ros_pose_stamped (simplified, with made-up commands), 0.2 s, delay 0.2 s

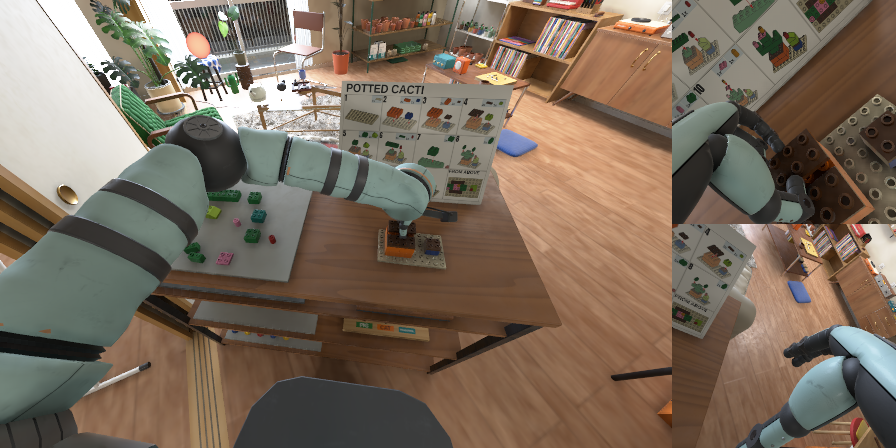R 448 -369 377, -8 3 -100, 90 -42 -8, 81, tips 13 -10 103, 18 89 104, 3 90 105. L 510 -100 55, -12 -11 -99, -99 3 12, 16, tips 14 -19 91, 14 -58 91, 6 -37 53. Base. Head 7 43. Camera 148 8 500, 62 9 -78, 12 -99 -2
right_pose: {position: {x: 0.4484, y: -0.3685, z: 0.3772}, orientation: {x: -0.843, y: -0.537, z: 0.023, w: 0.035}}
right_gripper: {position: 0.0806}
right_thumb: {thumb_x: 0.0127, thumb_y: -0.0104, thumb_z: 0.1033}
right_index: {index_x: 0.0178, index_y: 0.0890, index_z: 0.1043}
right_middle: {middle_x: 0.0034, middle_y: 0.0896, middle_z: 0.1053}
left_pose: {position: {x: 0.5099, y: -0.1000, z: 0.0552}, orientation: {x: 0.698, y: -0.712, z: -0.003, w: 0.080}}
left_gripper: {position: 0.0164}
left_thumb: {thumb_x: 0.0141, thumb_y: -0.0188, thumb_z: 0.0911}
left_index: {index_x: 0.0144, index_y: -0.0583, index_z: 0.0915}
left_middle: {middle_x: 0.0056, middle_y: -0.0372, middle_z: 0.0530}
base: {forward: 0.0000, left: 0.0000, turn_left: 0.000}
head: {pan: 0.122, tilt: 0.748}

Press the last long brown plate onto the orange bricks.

right_pose: {position: {x: 0.4484, y: -0.3684, z: 0.3772}, orientation: {x: -0.843, y: -0.537, z: 0.023, w: 0.035}}
right_thumb: {thumb_x: 0.0126, thumb_y: -0.0103, thumb_z: 0.1033}
left_pose: {position: {x: 0.5085, y: -0.0986, z: 0.0528}, orientation: {x: 0.698, y: -0.711, z: -0.010, w: 0.081}}
left_gripper: {position: 0.0016}
left_thumb: {thumb_x: 0.0144, thumb_y: -0.0233, thumb_z: 0.0896}
left_index: {index_x: 0.0151, index_y: -0.0538, index_z: 0.0900}
left_middle: {middle_x: 0.0055, middle_y: -0.0372, middle_z: 0.0529}
base: {forward: -0.0001, left: 0.0000, turn_left: 0.000}
head: {pan: 0.123, tilt: 0.748}
